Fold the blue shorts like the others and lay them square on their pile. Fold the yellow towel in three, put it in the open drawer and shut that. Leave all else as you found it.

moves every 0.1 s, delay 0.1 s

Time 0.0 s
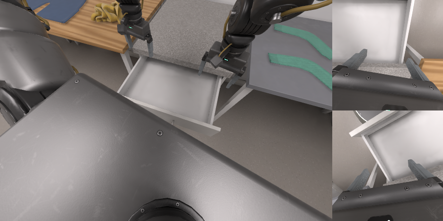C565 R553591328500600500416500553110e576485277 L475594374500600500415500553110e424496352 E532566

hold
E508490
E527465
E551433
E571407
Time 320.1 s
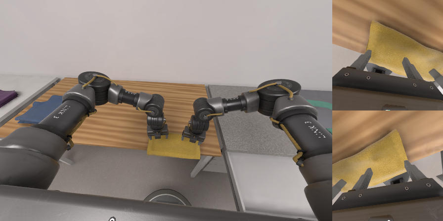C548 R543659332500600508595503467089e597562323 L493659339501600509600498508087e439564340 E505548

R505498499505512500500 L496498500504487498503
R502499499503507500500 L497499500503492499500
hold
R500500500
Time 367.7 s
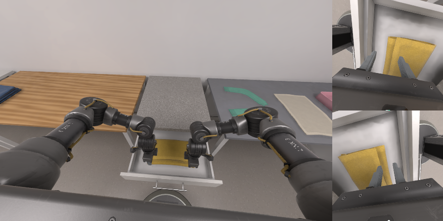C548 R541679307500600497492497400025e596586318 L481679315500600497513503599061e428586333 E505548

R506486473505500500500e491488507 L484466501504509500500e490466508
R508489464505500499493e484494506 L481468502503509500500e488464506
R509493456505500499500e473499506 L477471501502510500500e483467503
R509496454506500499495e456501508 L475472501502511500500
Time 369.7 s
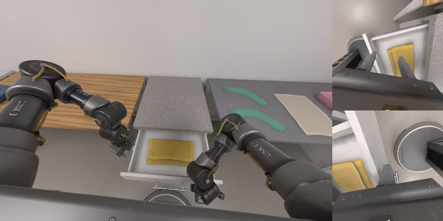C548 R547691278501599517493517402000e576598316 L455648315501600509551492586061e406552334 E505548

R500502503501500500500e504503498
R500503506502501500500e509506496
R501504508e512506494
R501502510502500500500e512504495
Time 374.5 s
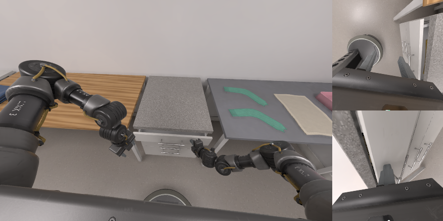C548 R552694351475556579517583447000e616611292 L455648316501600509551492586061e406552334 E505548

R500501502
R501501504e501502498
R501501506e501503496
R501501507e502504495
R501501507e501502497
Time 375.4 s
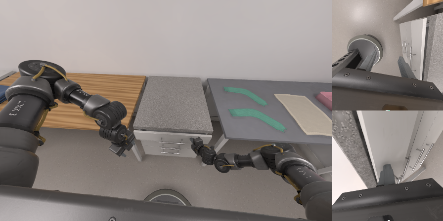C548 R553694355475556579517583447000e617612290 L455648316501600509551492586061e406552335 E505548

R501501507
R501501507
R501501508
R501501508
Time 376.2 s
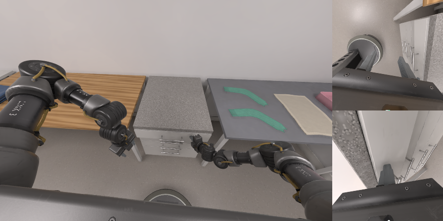C548 R553694360475556579516583447000e616611292 L455648316501600509551492586061e406552335 E505548

R501501508
R501501507
R501501507
R501501508
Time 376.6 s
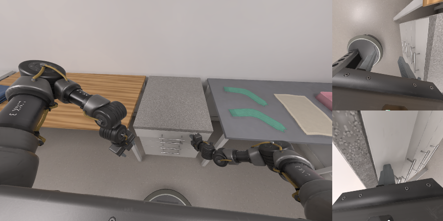C548 R553694362475556579517583447000e615611293 L455648316501600509551492586061e406552335 E505548

R501501508
R501501508
R501501507
R501501507
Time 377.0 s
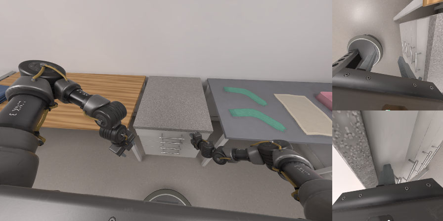C548 R553694365475556579516583447000e614611293 L455648316501600509551492586061e406552335 E505548

R501501507
R500500506
R500500505
R500500505
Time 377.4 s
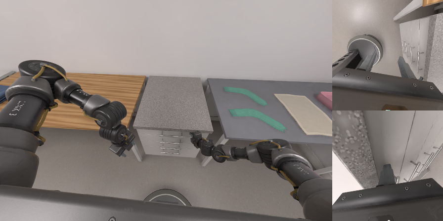C548 R554694367475556579516583447000e613610294 L455648315501600509551492586061e406552334 E505548

R501500506
R501500506
R500500506
R500500508
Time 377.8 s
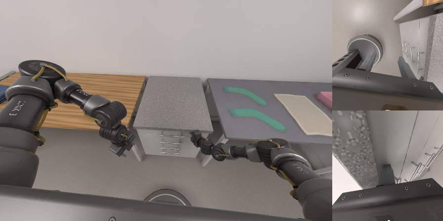C548 R554694369475556579517583446000e613610295 L455648316501600509551492586061e406552334 E505548

R500500510
R501500511
R500501501
hold
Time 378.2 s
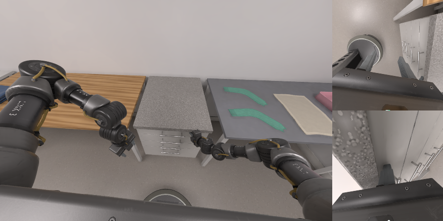C548 R554694370475556579517583446000e613610296 L455648316501600509551492586061e406552335 E505548

hold
hold
hold
hold
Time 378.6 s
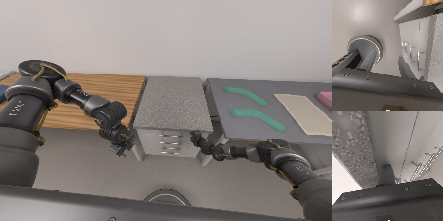C548 R554694369475556579517583447000e613611295 L455648316501600509551492586061e406552335 E505548

R500498496
R502496489500499500510
R503494483499499500507
R505493480499500499508
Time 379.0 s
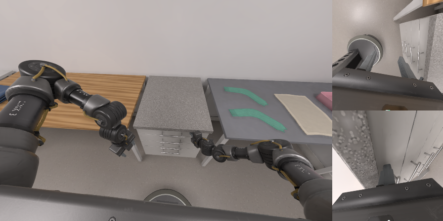C548 R554693366475556579517583447000e614610293 L455648315501600509551492586061e406552334 E505548

R504491478499500499500
R505490476498500499508
R505488474497500499500e518489495
R506485473496500498517
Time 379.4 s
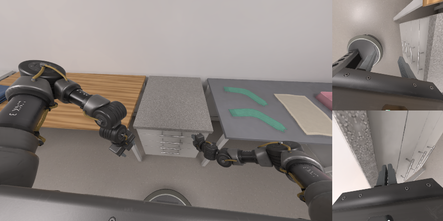C548 R556690358476558578518581445004e620608291 L455648315501600509551492586061e406552334 E505548

R507481471493501496500
R506479469490501494509
R506476467486502492500
R506474467484502491509e516470507
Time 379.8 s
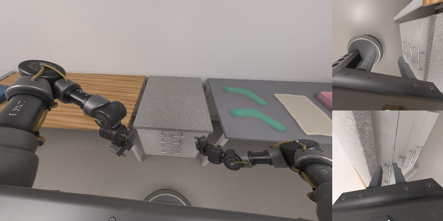C548 R558683346480567571522574436029e628602289 L455648316501600509551492586061e406551334 E505548

R506473472485502491500e510467514
R506477476487501492500e501471518
R506479478488501493507e492476522
R507478477487501494500e484473530
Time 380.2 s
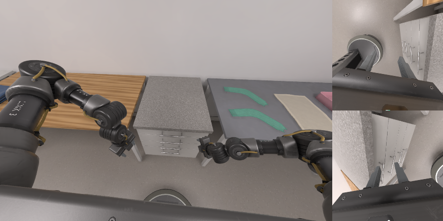C548 R560674335489581558527558423045e632591293 L455648315501600509551492586061e406552334 E505548

R509476476486501494506e478468535
R511475477485501494500
R511477479485502494504
R510479482487502495500e482465524
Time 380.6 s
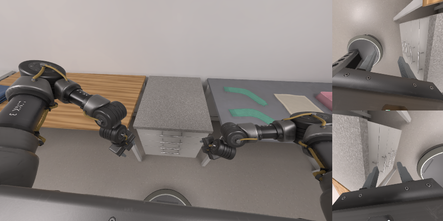C548 R563664326495590543530542415055e627580303 L455648315501600509551492586061e406552334 E505548

R509481483488501496503e485463519
R508482485489501496500
R507484487490501497503
R505486489491501498500e496479505
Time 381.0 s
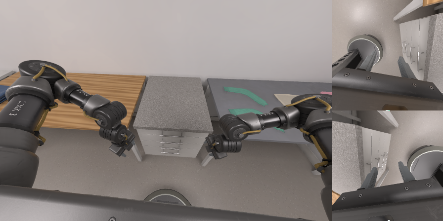C548 R566657320500596529531528409061e622567311 L455648315501600509551492586061e406552334 E505548

R504488491492501498500e497480505
R503492494e497485504
Re499493502
R500500499499500500500
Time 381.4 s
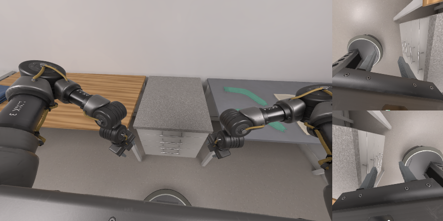C548 R568653317502598521530520407061e621560313 L455648316501600509551492586061e406552334 E505548

hold
hold
hold
hold
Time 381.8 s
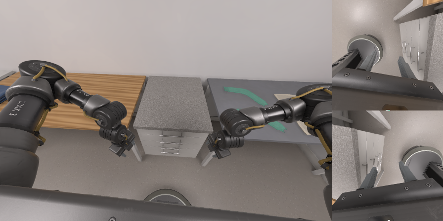C548 R568653316502598520530519407061e620559313 L455648315501600509551492586061e406552334 E505548

hold
hold
hold
hold
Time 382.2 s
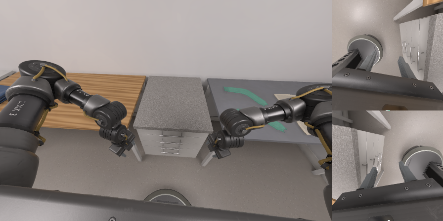C548 R568653316502598520530519407061e621559313 L455648315501600509551492586061e406552334 E505548

hold
hold
hold
hold
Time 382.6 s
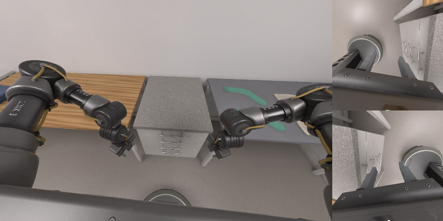C548 R568653316502598520530519407061e620559313 L455648315501600509551492586061e406552334 E505548

done
